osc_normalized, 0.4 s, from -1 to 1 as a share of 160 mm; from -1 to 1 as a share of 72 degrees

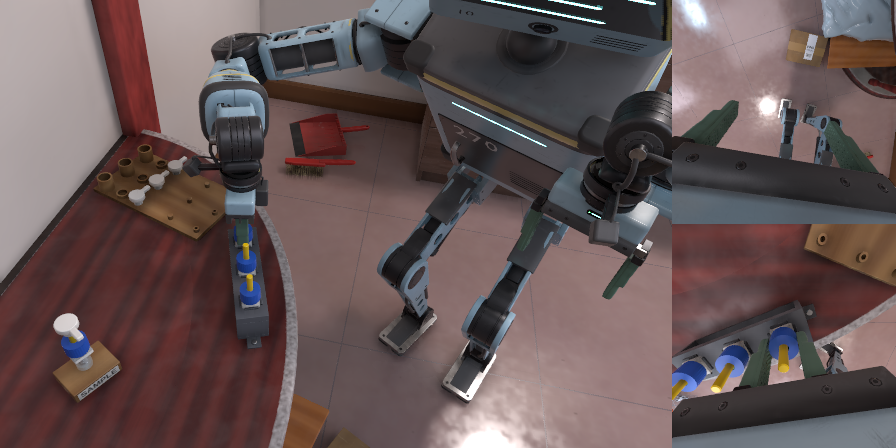R 495 -294 88, 0 -1 -100, -74 -68 0, 32. L 380 206 297, 0 0 -100, 0 -100 0, 110. Base. Camera 961 229 805, -59 -40 -70, -63 77 9

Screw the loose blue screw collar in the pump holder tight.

[0.001, 0.003, -0.005, 0.008, -0.002, -0.435, 0.49, 0.000, 0.000, 0.000, 0.000, 0.000, 0.000, -1.00, 0.000, 0.000, 0.000]
